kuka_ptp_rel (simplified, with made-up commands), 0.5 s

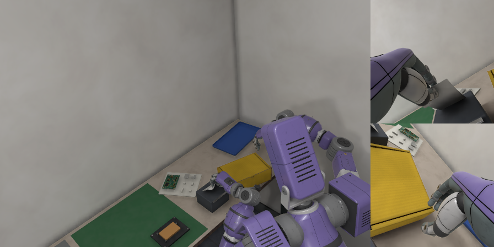R joints 117 43 -71 67 95 -68 -23, 663 -222 138, 0 0 -100, 72 70 0, 34, tips 15 22 124, 21 72 126, 4 71 126, -13 72 122. L joints 60 16 -42 131 -36 -92 45, 550 109 152, 68 20 -71, -68 -20 -71, 0, tips 15 -42 123, 21 -53 124, 4 -54 124, -13 -50 121. Torso joints 345. Base. Camera -547 608 1291, 79 -28 -55, -41 -90 -13

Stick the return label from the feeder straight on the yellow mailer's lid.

R: GRIP(34.1)
L: PTP_REL {A1 10.08, A2 -7.53, A3 -1.46, A4 -9.57, A5 3.86, A6 0.59, A7 -2.00}
L: SET_ring({ring_x 0.0, ring_y 0.8, ring_z -1.0})
